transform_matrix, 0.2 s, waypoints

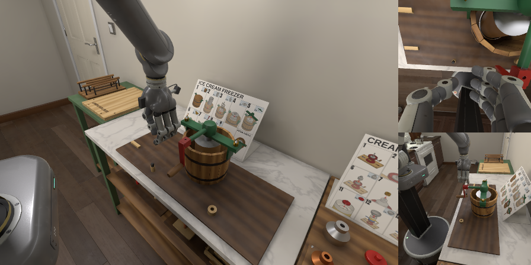R 465 233 233, -3 2 -100, 29 -96 -2, 24, tips 0 -25 176, 30 23 178, 0 23 178, -30 23 178. Base. Camera 274 -313 627, 46 69 -56, 85 -53 4
matrix: 0.955 0.294 -0.031 0.465 0.294 -0.956 0.016 0.233 -0.025 -0.024 -0.999 0.233; gripper: 0.024; thumb: 0.000 -0.025 0.176; index: 0.030 0.023 0.178; middle: 0.000 0.023 0.178; ring: -0.030 0.023 0.178
base: 0.000 0.000 0.000

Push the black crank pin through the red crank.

matrix: 0.956 0.295 -0.008 0.455 0.295 -0.956 0.002 0.256 -0.007 -0.004 -1.000 0.179; gripper: 0.025; thumb: 0.000 -0.025 0.175
